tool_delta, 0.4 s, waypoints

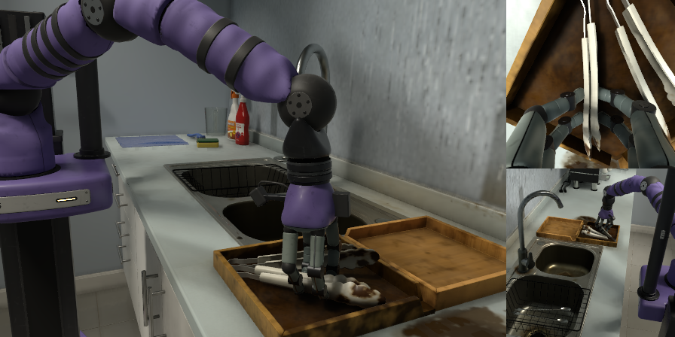R 93 283 509, 9 99 -4, 45 0 89, 11, tips 18 -13 146, 18 14 146, -18 15 146, -18 -16 146. Camera 1132, 1 23 97, 100 -2 0

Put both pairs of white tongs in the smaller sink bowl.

R496500460500501500489t500523488i500468481m500466481r500535480
